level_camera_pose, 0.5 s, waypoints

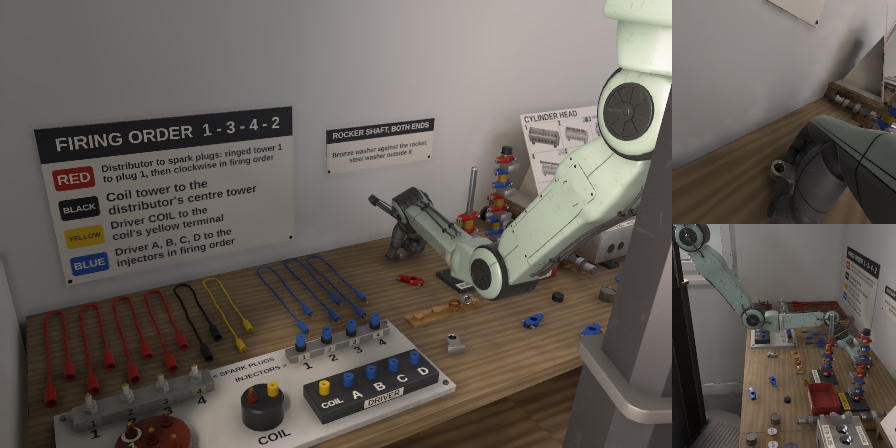R 183 697 1349, -27 94 22, 63 0 78, 14, tips 22 33 128, 23 78 130, 8 53 89, -13 48 80. Base. Camera 1501, 1 41 91, 100 -2 0
R546674587473594522563500578014t500500500i500500500m500500500r500500500 B500500500

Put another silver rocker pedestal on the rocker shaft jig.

R546674587473594522563500578009t501503499i501494499m500500499r500500499
